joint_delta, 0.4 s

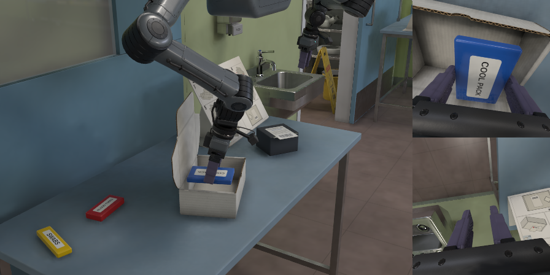R joints -67 9 68 124 -80 -22 43, 3 -518 1083, 19 0 -98, 0 100 0, 32. L joints -15 67 -112 116 68 -37 72, -66 353 951, 24 9 -97, -36 93 0, 85. Torso joints 676. Base. Camera -749 1450 1574, 50 -78 -37, -85 -53 -2

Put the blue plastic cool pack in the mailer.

L508470517438452493552495 B500500500
